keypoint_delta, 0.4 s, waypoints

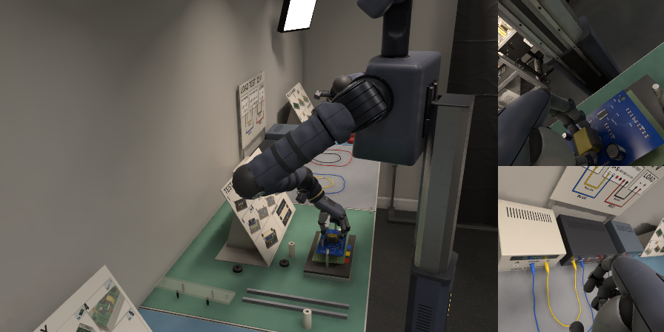R 270 509 1692, -1 100 0, -49 -1 87, 24, tips 16 20 106, 16 74 107, 6 43 74, -10 40 66, -21 39 59. L 241 737 1235, 0 100 0, -95 0 31, 25, tips 15 -28 124, 23 -68 125, 6 -68 125, -10 -42 56, -22 -42 51. Base. Camera 822, -2 36 93, 100 5 0

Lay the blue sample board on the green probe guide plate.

R500500500502500496498500504t500500500i500500500m500500499r500500500l500500500 L498507498513500498485501506t500485496i499508498m500508497r500499500l501500500 B500500500
